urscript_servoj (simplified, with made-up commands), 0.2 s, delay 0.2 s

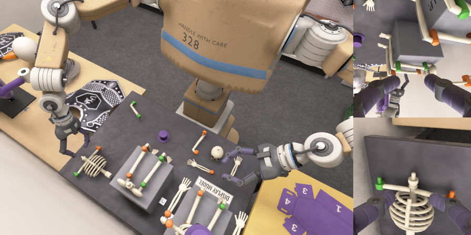R joints 93 31 -122 66 -42 13 -49, 547 -286 76, 26 21 -94, -96 0 -26, 40, tips 0 -29 146, 0 28 146. L joints 92 76 -91 128 -41 7 -14, 389 222 255, 37 -66 -65, 91 40 11, 28, tips 0 23 146, 0 -22 147. Torso joints 522. Base. Camera 610 195 832, -43 -27 -86, -52 85 0
right: servoj([1.6153, 0.5374, -2.1232, 1.1472, -0.7289, 0.2293, -0.8576])
right: rq_move(175)
right: set_thumb([0.000, -0.029, 0.146])
right: set_index([0.000, 0.028, 0.146])
left: servoj([1.6060, 1.3315, -1.5846, 2.2370, -0.7184, 0.1192, -0.2421])
left: rq_move(197)
left: set_thumb([0.000, 0.023, 0.146])
left: set_index([0.000, -0.022, 0.147])
set_torso([0.522])
set_base([0.000, 0.000, 0.0000])

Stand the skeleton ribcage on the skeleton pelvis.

right: servoj([1.6134, 0.5331, -2.1243, 1.1383, -0.7284, 0.2333, -0.8594])
left: servoj([1.5740, 1.4311, -1.5851, 2.2781, -0.6857, 0.1137, -0.1245])
set_base([0.000, 0.000, 0.0002])
